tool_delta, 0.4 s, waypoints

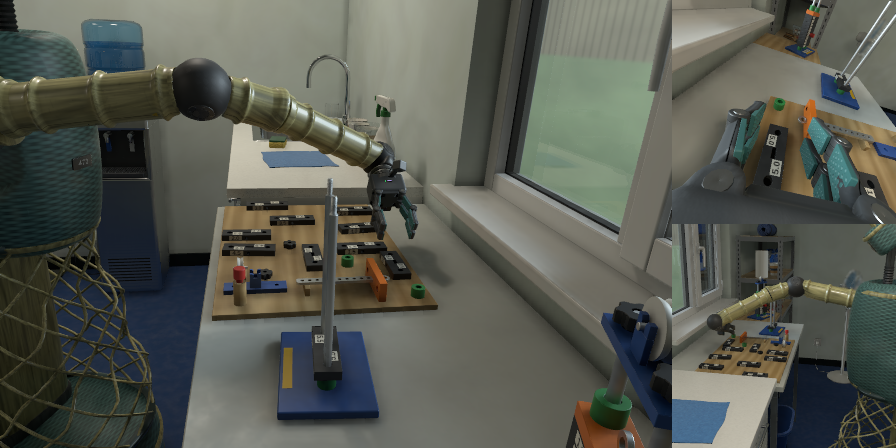R 150 388 1041, 15 45 -88, -99 1 -16, 58. Base. Camera 494, 1 35 94, 100 -4 0

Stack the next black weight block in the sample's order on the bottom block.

R453502544 B500500500
